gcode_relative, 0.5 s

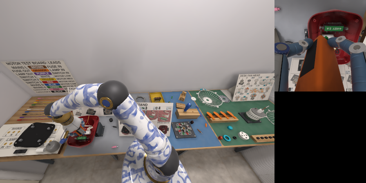R 341 422 1010, 1 -1 -100, 67 74 0, 40, tips 0 -24 145, 22 11 145, -30 17 145. Base. Head -15 45. Camera 17 128 1612, 68 -18 -71, -26 -97 0

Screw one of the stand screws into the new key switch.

G91 G1 X-0.5 Y0.2 Z-1.0 A0.0 B0.0 C0.0 S24.9
